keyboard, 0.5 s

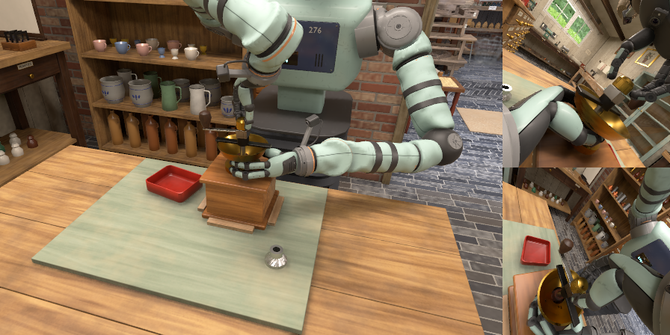R -8 271 640, 0 100 0, -29 0 96, 29, tips 13 19 104, 20 60 105, 6 60 105. L -15 353 637, -93 2 36, 36 0 93, 49, tips 12 -10 105, 16 -69 105, 3 -74 105. Base. Camera 488, 1 51 86, 100 -2 0

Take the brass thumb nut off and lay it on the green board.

R> s1 e60 L> x15
